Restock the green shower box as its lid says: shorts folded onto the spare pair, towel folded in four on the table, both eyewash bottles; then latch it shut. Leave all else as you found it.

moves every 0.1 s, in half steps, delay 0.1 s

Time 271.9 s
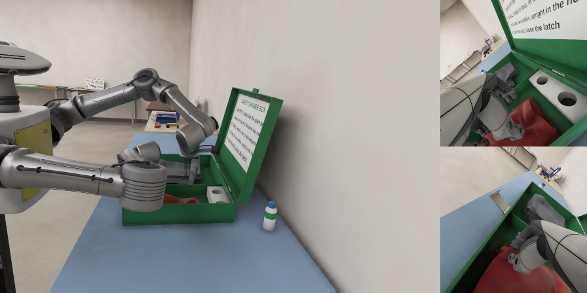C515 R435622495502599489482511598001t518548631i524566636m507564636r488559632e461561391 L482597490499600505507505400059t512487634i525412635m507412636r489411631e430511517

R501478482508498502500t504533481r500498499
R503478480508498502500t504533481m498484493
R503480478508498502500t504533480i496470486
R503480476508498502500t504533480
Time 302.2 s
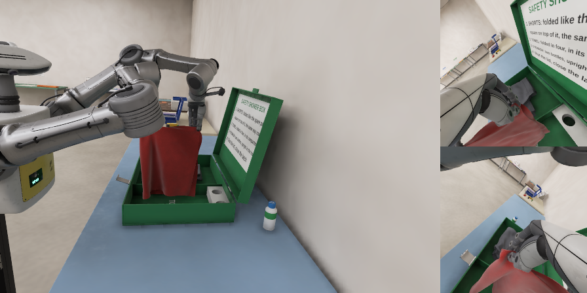C515 R431552509500600500482500598000t519549632i526563636m507562635r489555631e455519400 L482552518500600500517500402000t519451631i526438636m506439635r489446631e412489533

Rt504535478 Lt504466479
Rt504535479 Lt504466479
Rt504535479 Lt504466479
Rt504535479 Lt504466479
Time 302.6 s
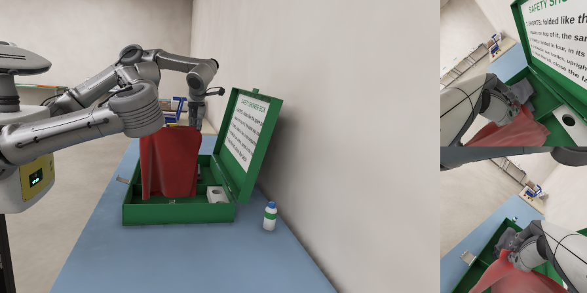C515 R431552509500600500482500598000t519549632i526563636m507562635r489555631e455519400 L482552518500600500517500402000t519451631i526438636m506439635r489446631e412489533

Rt504535478 Lt504466479
Rt504535478 Lt504466479
Rt504535478 Lt504466479
Rt504535479 Lt504466479
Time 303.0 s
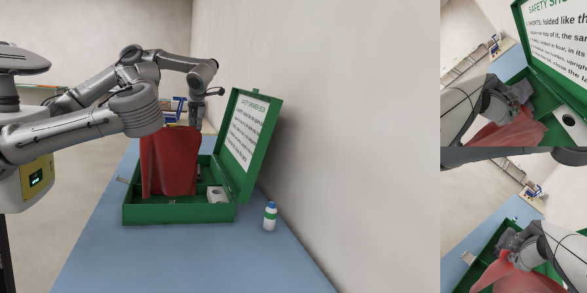C515 R431552509500600500482500598000t519549632i526563636m507562635r489555631e455519400 L482552518500600500517500402000t519451631i526438636m506439635r489446631e412489533

Rt504535479 Lt504466479
Rt504535478 Lt504466479
Rt504535478 Lt504466479
Rt504535478 Lt504466479
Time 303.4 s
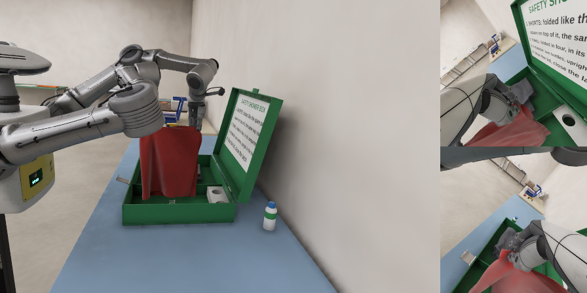C515 R431552509500600500482500598000t519549632i526563636m507562635r489555631e455519400 L482552518500600500517500402000t519451631i526438636m506439635r489446631e412489533

Rt504535479 Lt504466479
Rt504535479 Lt504466479
Rt504535478 Lt504466479
Rt504535478 Lt504466479
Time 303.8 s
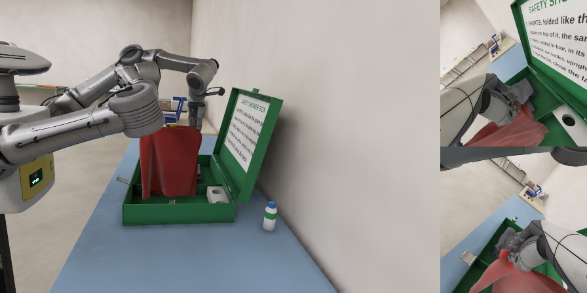C515 R431552509500600500482500598000t519549632i526563636m507562635r489555631e455519400 L482552518500600500517500402000t519451631i526438636m506439635r489446631e412489533

Rt504535478 Lt504466479
Rt504535479 Lt504466479
Rt504535479 Lt504466479
Rt504535478 Lt504466479
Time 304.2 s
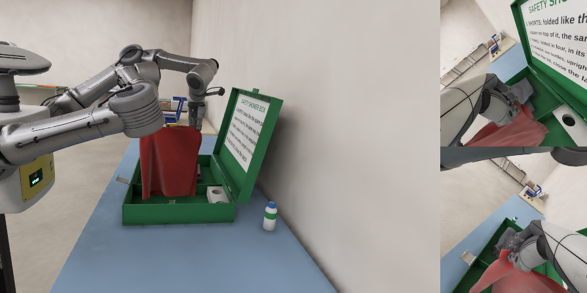C515 R431552509500600500482500598000t519549632i526563636m507562635r489555631e455519400 L482552518500600500517500402000t519451631i526438636m506439635r489446631e412489533

Rt504535478 Lt504466479
Rt504535478 Lt504466479
R498498498504502500500t504535479 Lt504466479
R498498500510506501500t504535479 L498498502504500500500t504466479
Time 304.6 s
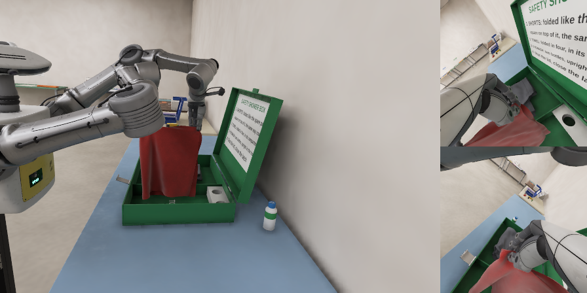C515 R431552509500600500482500598000t519549632i526563636m507562635r489555631e455519400 L482552518500600500517500402000t519451631i526438636m506439635r489446631e412489533

R496498504516510501500t504535479 L498498504508500502500t504466479
R496498504518512501500t504534479 L498496504508500502500t504466479
R496498504520514499500t504534479 L498496506508500502500t504466479
R496498504520514499500t504534479 L498496506508500502500t504466479
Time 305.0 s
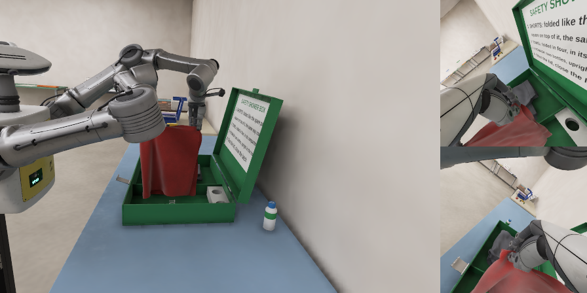C515 R431551511500599511490489599000t519549632i526563636m507563636r489555632e456521397 L482551520499600505517505402000t519451631i526438636m506439635r489446631e412489532

R496500506520514501500t504534479e507518480 L498498506508500502500t504466479
R496500506520514501500t504534478 L500498506508500500500t504466479i494529486
R496498506520512501500t504534478 L500496508508500500500t504466479
R496498506520512501500t504534478 L498496506508500502500t504466479
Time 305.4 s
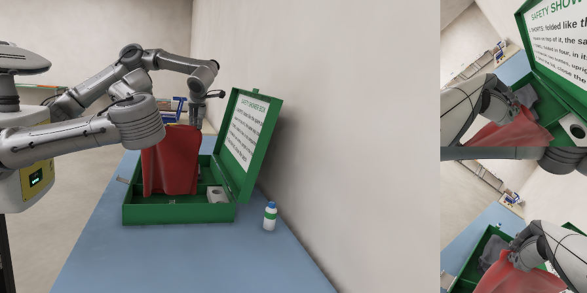C515 R431551513502597525500475597000t519550631i526563636m507563636r489556632e457524393 L482551522498599511517511402000t519451631i526438636m506439635r489446631e412489531

R496498506520514499500t504534479 L498496506510500501500t504466479
R494500504518514499500t504534479 L498496508510500501500t504466479r500501500
R494500504518514501500t504534479 L498496508508500502500t504466479
R494500506520514501500t504534479 L498496506508500500500t504466479
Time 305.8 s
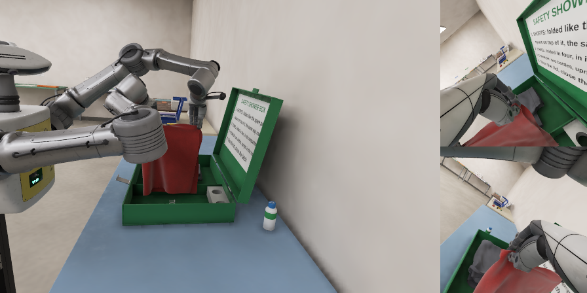C515 R431551515505593538509462592000t519550631i526563636m507563636r489556632e459532392 L482551524497598517517517403000t519451631i526438636m506439635r489446632e413489529

R494500506518512499500t504534479 L498496504508500500500t504466479
R494500504510506499500t504534479 L498498502t504466479
Rt504534479 L498498500t504466479
R496500498502500500500t504534479 Lt504466479
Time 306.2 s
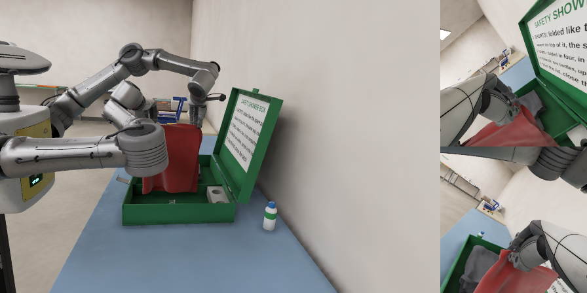C515 R431551517508588546515453587000t519550631i526563636m507563636r489557632e460540394 L482551525496598521517521404000t519451631i526438636m506439635r489446632e413488528

Rt504534479 Lt504466479
Rt504534479 Lt504466479
Rt504534479 Lt504466479
R496498498t504534479 Lt504466479
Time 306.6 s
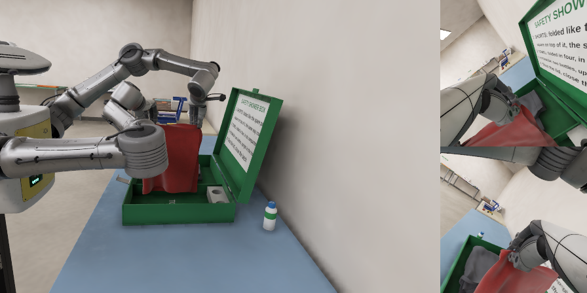C515 R431551517508588547515453587000t519550631i526563636m507563636r489557632e461541394 L482551525497598521517521404000t519451631i526438636m506439635r489446632e413488528

Rt504534479 Lt504466479
Rt504534479 Lt504466479
Rt504534479 Lt504466479
Rt504534479 Lt504466479
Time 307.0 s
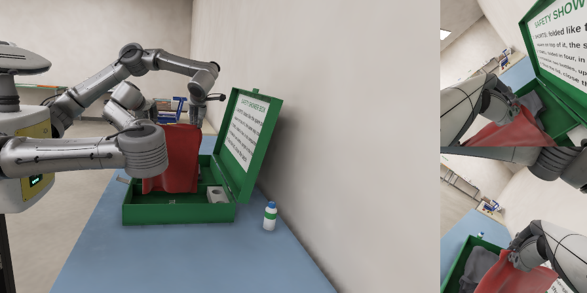C515 R431551517508588547515453587000t519550631i526563636m507563636r489557632e461541394 L482551525497598521517521404000t519451631i526438636m506439635r489446632e413488528

Rt504534479 Lt504466479
Rt504534479 Lt504466479
Rt504534479 Lt504466479
Rt504534479 Lt504466479
Rt504534479 Lt504466479
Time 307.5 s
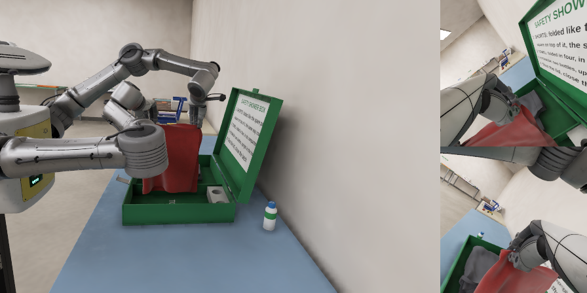C515 R431551517508588547515453587000t519550631i526563636m507563636r489557632e461541394 L482551525497598521517521404000t519451631i526438636m506439635r489446632e413488528

Rt504534479 Lt504466479
Rt504534479 Lt504466479
R496502498t504534479 L498502498t504466479
R496512498t504534479 L498512500t504466479
R496522498t504534479 L498520500t504466479
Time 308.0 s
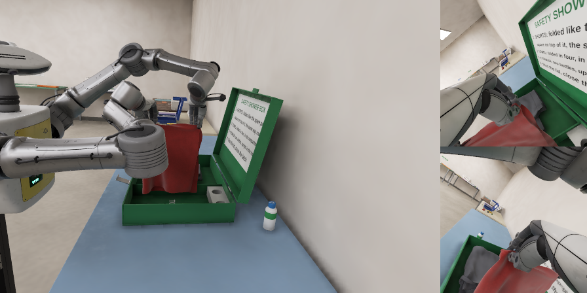C515 R431551517508588547515453587000t519550631i526563636m507563636r489557632e461541394 L482551525497598521517521404000t519451631i526438636m506439635r489446632e413488528

R498524498t504534479 L498520500t504466479
R498520496t504534479 L500518498t504466479
R497516490t504534479 L500516492t504466479
R499514484t504534479 L501514484t504466479
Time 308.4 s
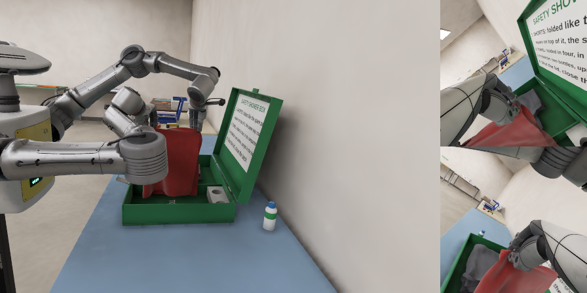C515 R431555516508588547515453587000t519550631i526563636m507563636r489557632e461545394 L482555525497598521517521404000t519451631i526438636m506439635r489446632e414490529

R503512476t504534479 L505510476t504466479
R504510468t504534479 L508510467t504466479
R508510461t504534479 L510510461t504466479
R508510459t504534479 L510508461t504466479
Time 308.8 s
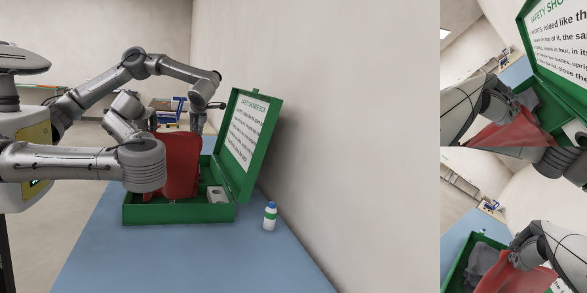C515 R432558512508588547515453587000t519550631i526563636m507563636r489557632e461548389 L484558521497598521517521404000t519451631i526438636m506439635r489446632e417492526

R508510461t504534479 L508508461t504466479
R506508464t504534479 L508510463t504466479
R506508464498500500500t504534479 L508510465t504466479
R506508466498498500500t504534479 L508508465t504466479
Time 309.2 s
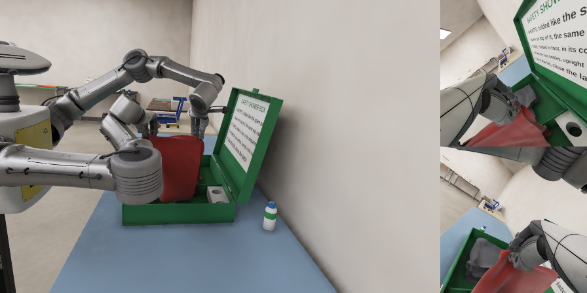C515 R434560504508588547515453587000t519550631i526563636m507563636r489557632e461551380 L486560513496598521517522404000t519451631i526438636m506439635r489446632e420495520

R504508466498498500500t504534479 L508508463t504466479
R506508466496498500500t504534479 L506508464t504466479
R506508466496498500500t504534479e493492452 L506508466t504466479
R506510466t504534479e489494455 L508510465t504466479
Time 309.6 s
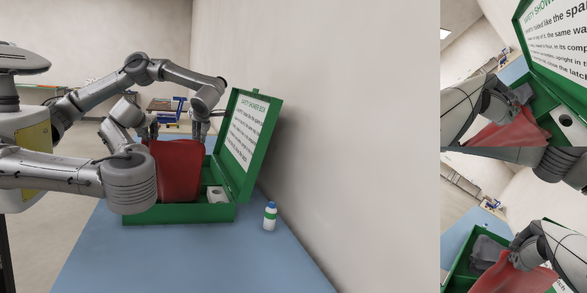C515 R436563497507589545514454588000t519550631i526563636m507563636r489557632e460551371 L488563506496598521517521404000t519450631i526438636m506439635r489446632e423497514

R506510466498498502500t504534479 L508510465t504466479
R504510466496496502500t504534479 L506512466t504466479
R506510468494496500500t504534479 L506512466t504466479
R506512468494494500500t504534479 L506512466t504466479
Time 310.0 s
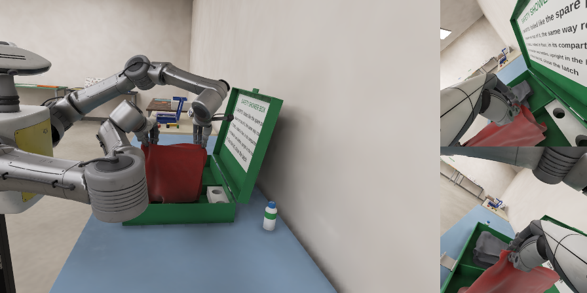C515 R438565490506590544512455589000t519550631i526563636m507563636r489557632e457549362 L490565499496598521517522404000t519450631i526438636m506439635r489446632e426501508

R504514466494494500500t504534479 L506514466t504466479
R504516466494494500500t504534479 L506516466t504466479
R504516470492494500500t504534479 L504518468t504466479
R504520472492494500500t504534479 L504520470498500500500t504466479
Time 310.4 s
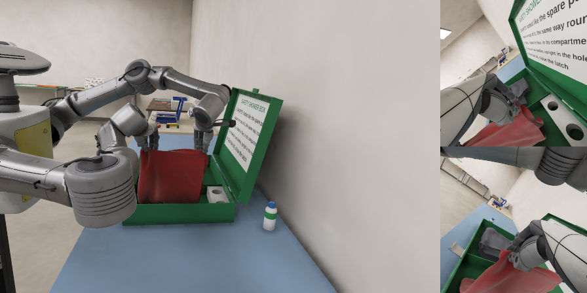C515 R440568482504591540508459591000t519550631i526563636m507563636r489557632e454547353 L492568490496598521517521404000t519450631i526438636m506439635r489446632e428505502

R502524472490492501500t504534479i494471486 L504524472t504466479
R502528474490492501500t504534479 L502530474496500498500t504466479
R503532476488492501500t504534479 L502536474494500498500t504466479
R501536478488490501500t504534479 L501538478494500498500t504466479
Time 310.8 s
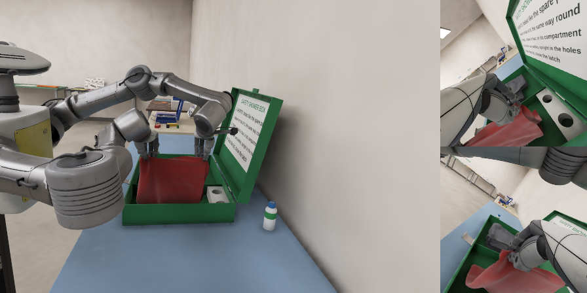C515 R441574475501594535503465594000t519550631i526563636m507563636r489556632e451543347 L493574484496598520517520404000t519450631i526438636m506439635r489446632e431510497

R499538482488490501500t504534479 L499538482494500498500t504466479
R497536488488492501500t504534479 L499536486494500498500t504466479e507522488
R498534492490492499500t504534479 L500532492t504466479e505520490
R498530496492492498500t504534479 L498530496496500498500t504466479
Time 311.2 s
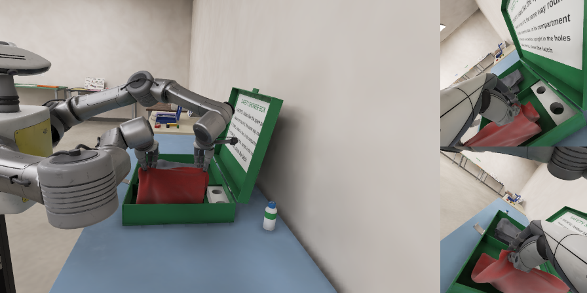C515 R442582470499596527497473596000t519549631i526563636m507563636r489556632e450542345 L494583479497599516517516403000t519451631i526438636m506439635r489446632e432514495

R496530498492494498500t504534479 L498530498494500498500t504466479
R496530500490494499500t504534479 L498530500494500498500t504466479
R496528500490494501500t504534479 L496526502494500498500t504466479
R496522502492496500500t504535479 L496522502t504466479
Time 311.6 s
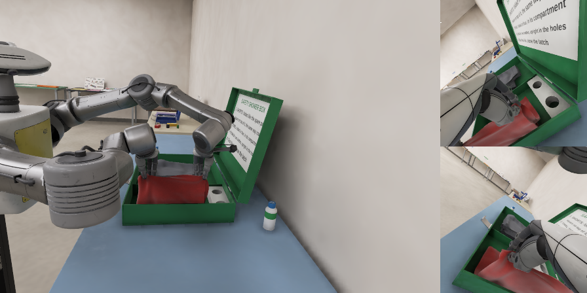C515 R442588469498598522492478597000t519549631i526563636m507563636r489556632e451543347 L494589478497599513517513402000t519451631i526438636m506439635r489446632e434517495

R496512502t504535479 Lt504466479
Rt504535479 Lt504466479
Rt504535479 Lt504466479
Rt504535479 Lt504466479
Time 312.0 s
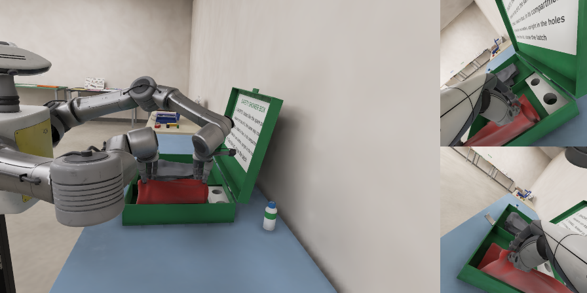C515 R442593469498598518490482598000t519549632i526563636m507563636r489556632e452543348 L494593477498599511518511402000t519451631i526438636m506439635r489446632e434519496

R496498502t504535479 L498498504t504466479
R496502504498498500500t504535478 L498502506498500500500t504466479
R494510506496498498500t504535478m499483492 L497510510496500498500t504466479
R493516510492498498500t504535478 L493516514494500498500t504466479
R493518512490496499500t504535478 L493518518494500498500t504466479
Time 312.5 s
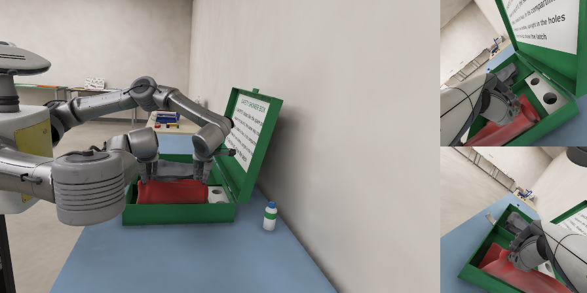C515 R442594469498599516489484598000t519550632i526563636m507563636r489556632e452544349 L493594478498600510518510402000t519451631i526438636m506440635r489446632e434519498

R493518514490496499500t504535478 L493518520494500498500t504466479
R491518517490496499500t505535478 L493518520494500498500t504466479
R491518519490498499500t505535478e514496531 L491518521494500498500t504466479
R491518519490498499500t505535478 L491518525492500498500t504466479
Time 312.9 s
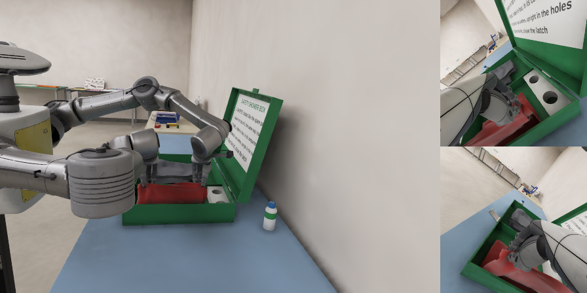C515 R441598471498599510486490599000t519549632i526563636m508563636r489556632e455544355 L493598481499600506517506402000t519451631i526438636m506440635r489446632e434519504

R489518521492498496500t505535478 L492516529492500498500t504466479
R489518525492498496500t505535478 L490516531492500498500t504466479
R488516527490498499500t505535478 L488516531494498498500t504466479
R488514529490498499500t505535478 L488516533494498498500t504466479
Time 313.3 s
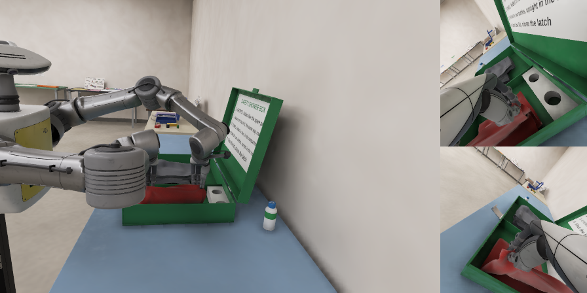C515 R440602475500600503484497599000t519549632i526563636m508562636r489556632e457544363 L491602487500600500517500401000t519451631i526438636m506440635r489446632e434518511

R488516529490498499500t505535478 L488516533492500498500t504466479
R488518527492498496500t505535478 L490516533492500498500t504466479
R488518527492498496500t505535478 L490518533494500498500t504466479
R488518527492498498500t505535478 L490520531496500500500t504466479
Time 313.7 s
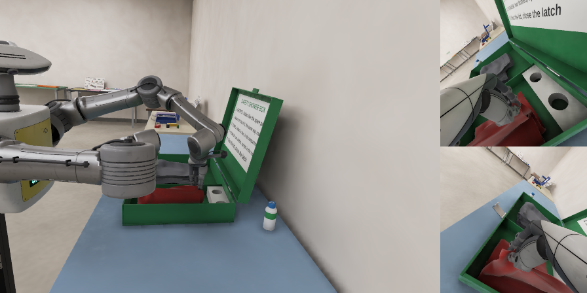C515 R438606480500600496483504598000t519549632i526563636m508562636r489555632e459544373 L489606492501600495518495402000t519451631i526438636m506440635r489446632e433518520

R488520527494500498500t505535478 L490524531496500500500t504466479
R489524525494500498500t505535478 L488526531496500498500t504466479
R490524527494500498500t505535478 L488526531496500498500t504466479
R488522527496500498500t505535478 L490526531t504466479
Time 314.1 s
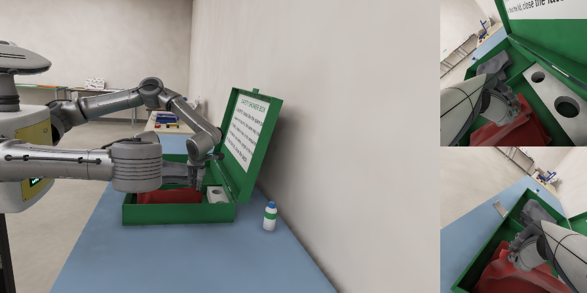C515 R436611486502599490482510598000t518549632i526563636m508562636r489555632e461546382 L487612499502600492517491402000t519451631i526438636m506440635r489446632e432520527

R489522525496500498500t505535478 L490524529496500500500t504466479
R491524521494500498500t505535478 L491522525t504466479
R491522519t505535478 L493522520498500498500t504466479
R491518517t505535478 L493520516t504466479
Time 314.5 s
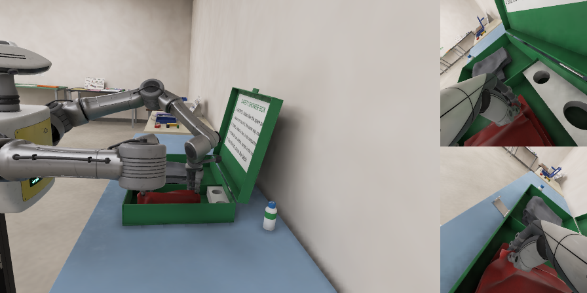C515 R435616491502599486482514597000t518549632i525563636m508562636r489556632e461548390 L485617505502599489517489402000t519451631i526438636m506440635r489446632e431522533

R493518514t505535478 L493518514t504466479
R493518512t505535478 L495516514502500500500t504466479
R493518512t505535478 L495516514t504466479
R493516512t505535478 L495516512502500500500t504466479
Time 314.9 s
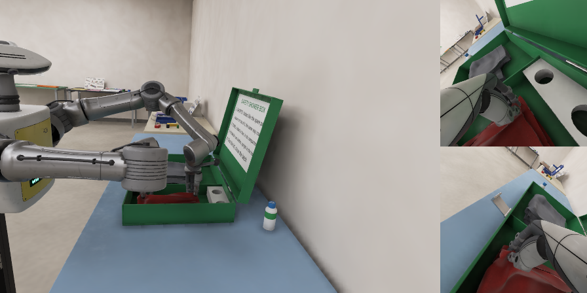C515 R434621494502599485482515597000t518549632i525563636m508562636r489556632e461552394 L484622509502599489517489402000t519451631i526438636m506440635r489446632e431524535

R493516512t505535478 L495516510t504466479
R495516510t505535478 L497514510502500502500t504466479
R496516508t505535478e499510514 L498512508t504466479
R496514506t505535478 L498512504504500500500t504466479
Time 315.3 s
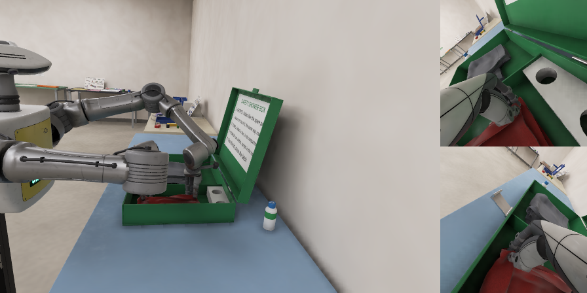C515 R433624497503599485482515597000t518549632i525563636m508562636r489556632e461555396 L483625511501600490517490402000t519451631i526438636m506440635r489446632e431526536

R494512504t505535478 L498508502t504466479
Rt505535478 L498504500t504466479
Rt505535478 L498500500t504466479
Rt505535478 Lt504466479
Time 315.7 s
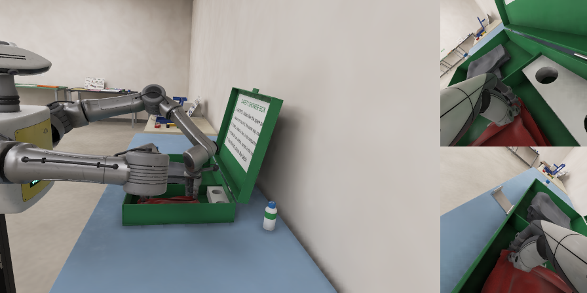C515 R433627498503599485482515597000t518549632i525563636m508562636r489555632e461556398 L483628512501600492517492402000t519451631i526438636m506440635r489446632e431527536

Rt505535478 Lt504466479
Rt504534480i495472487m497485493 Lt504467481i494528487
Rt502521490i496480492m498489496r500501500 Lt502480491i496519492m500509496r500497500
R498500500502500500500t499501499i499493497m499496498r500505500 L502498500502498500500t499500500i498507497m500502499r500493500
R498500500504502500500t498490502i500500499m501502500r500508500 Lt498511503i499499499m501498500r500491500
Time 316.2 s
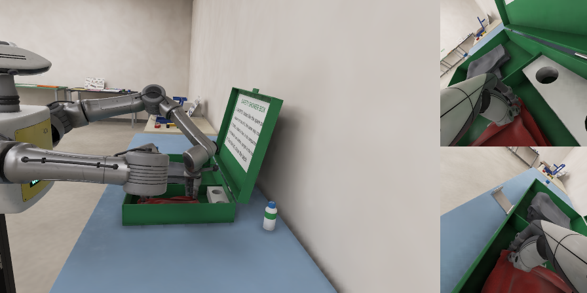C515 R433627498503599485482515597000t518548632i525563637m506562636r489555632e461556398 L483628512501600492517492402000t519451632i526438637m506440635r489446632e431527536

R498498500i500498498m500500499r500506500 L502498500502500500500i500501499m501499500r500494500
R498498502504500500500t498488502i499502499m500504500r500508500 L500498500504500500500t498513502i500497499m501496499r500494500
R498498502504500500500i500501500m500502500r500503500 L500496502i500498500m500498499r500498500
R498498502504500502500t498489501i500506500m500505500r500505500 L500496502502500502500t498510500i500495500m500494499r500495500
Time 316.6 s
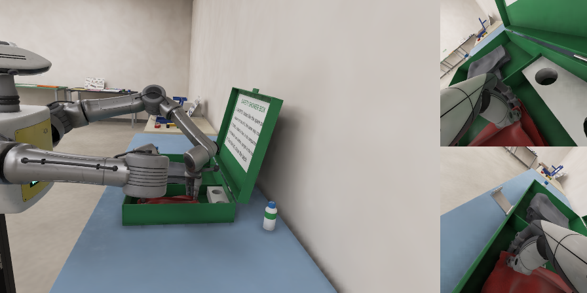C515 R433627498503599487483513598005t517541634i525562635m506563635r489563632e461557397 L484627513501600493518493402006t517460634i525438635m507438636r489437632e432528534

R498498502i500503500m500502500r500501500 L498496502t499505500i500497500m500498500r500498500
R498498502502500500500t498490500i500505500m500505500r500504500 L498496502502500500500i500495500m500496500r500495500
R496498502504500500500t499494500i500502500m500502500r500502500 L498496502504500500500t500499500
R496496504t499492500i500505500m500505500r500505500 L498496502t500501500i500495501m500496501r500495500e505500486
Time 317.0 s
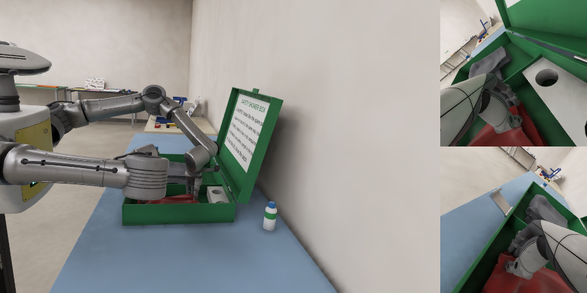C515 R433627499502599490482511598021t515530634i525567635m506567635r489568632e461558397 L484627514501600495518495402021t515470634i525433635m507433635r489433632e432528534

R498496504504500500500t499495500m500503500r500503500 L500494504502500500500e502498492
R496494508506500502500t499495500i500504500m500504500r500504500 L498490506502500500500t500502500i500497500m500497500
R495490510508500502500i500503500m500503500r500503500 L496488508504500500500r500499500
R495484514508500502500t500499500 L497484510r500499500
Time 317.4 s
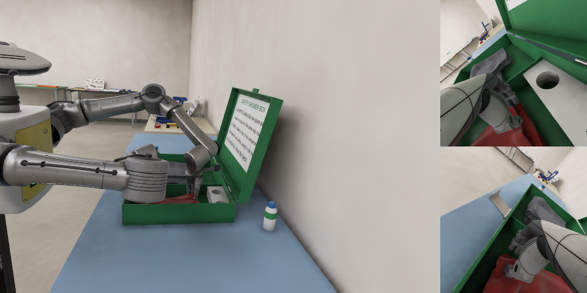C515 R432626501501600493482507598033t514523634i525572635m507572635r488573632e461559396 L484626515500600497518497402026t515470634i525428636m507429636r489428632e432526533

R495480514508500502500t500502500i500503500m500503500r500503500 L497480510504500500500t500501500i500498500m500498500r500498500
R497478510508500502500t501503500m500502500r500502500 L496476508504500502500t500501500
R496476506508500502500t500501500i500503500m500503500r500503500 L498474504t500502500i500498500m500498500r500498500
R498474502504502500500 L498472500502502500500t500502500r500498500
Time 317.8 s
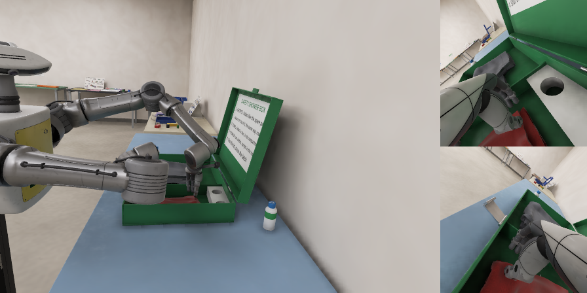C515 R432622504500600499482501598036t514524634i525575635m507576635r488576632e461560396 L484622517500600500518500402029t515471634i525426635m507426635r489426632e431524534

R500472498502504500500t500498500i500503500m500503500r500503500 L496470498502504500500t500503500i500498500m500498500
R500466496502504500500 L496466498502504500500i500498500m500498500r500498500
R502462494502504500500t500498500i500502500m500502500r500502500 L496462498502504500500t500502500i500498500
R504460492502504500500t500498500i500502500m500502500r500502500 L496458498502504500500t500503500i500498500m500497500r500497500
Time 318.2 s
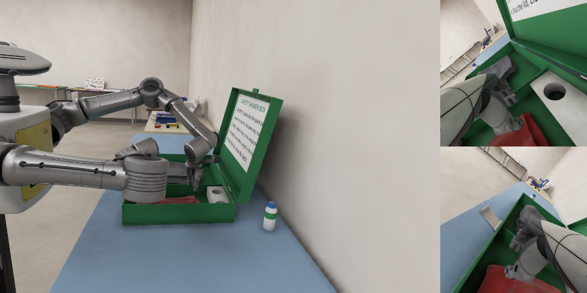C515 R432616504500600501484499599040t514523634i525579635m507579635r488579632e461558394 L484616517500600501516501401034t515474634i525424635m507424635r489424632e429520534

R503456490502504500500t500498500i500502500m500502500r500502500 L496456498502504502500i500498500
R503452486502504500500t500497500i500502500m500502500r500502500 L494452496502504502500t500503500i500497500m499497500r500497500
R507448484i500502500m500502500r500502500 L494448496502504500500i500498500
R507444482502504502500t500497500i500503500m500503500r500503500e499454474 L494444494502504500500t500503500i500497500m500497500r500497500
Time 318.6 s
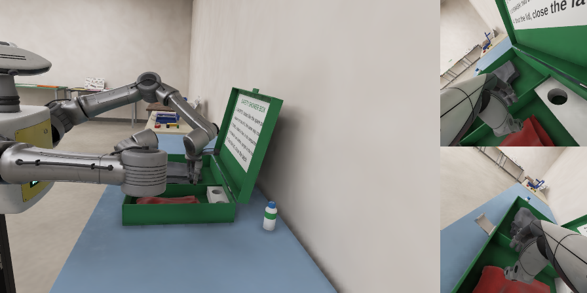C515 R433607502500600503487497599044t514521634i525581635m507581635r488581632e461552391 L483607517500600502513502401039t514477634i525422635m507421635r489421632e427514535

R505452482e497462480 L494452496m500498500
R501474488500502500500 L496472496
R500492496 L498492498502500500500
hold
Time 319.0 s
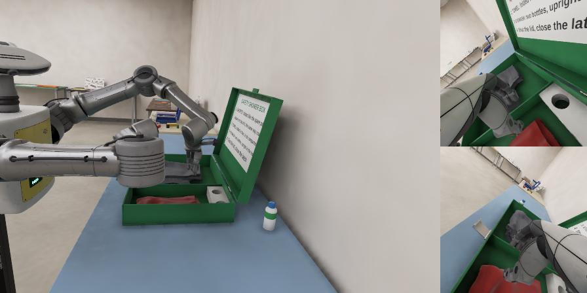C515 R434598499500600504489496599049t513518634i525584635m507584635r488584632e461545387 L482598516500600503511503401044t514479634i525419635m506419635r489418632e424508535

hold
hold
hold
R496498500
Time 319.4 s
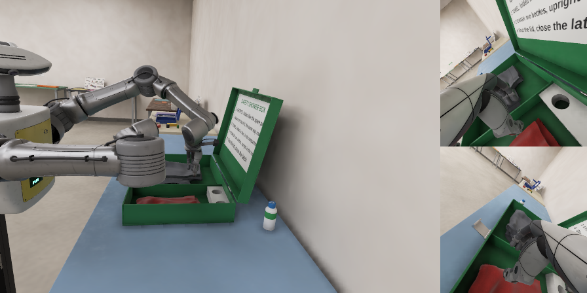C515 R435598499500600504489496599050t513518634i525584635m507584635r488584632e461544387 L482598517500600504511504401045t514479634i525419635m506419635r489418632e424508534

hold
hold
hold
B506500500
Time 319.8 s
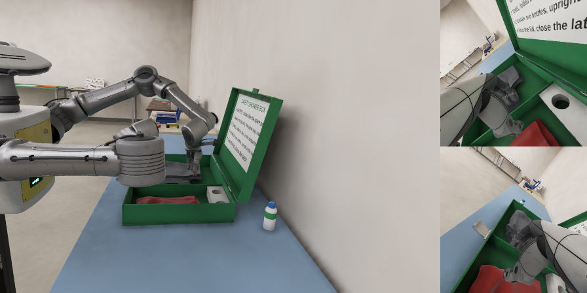C515 R434598499500600504489496599050t513518634i525584635m507584635r488584632e461544387 L482598517500600504511504401045t514479634i525419635m506419635r489418632e424508534

B516500500
B527500500
B533500500
B532500500
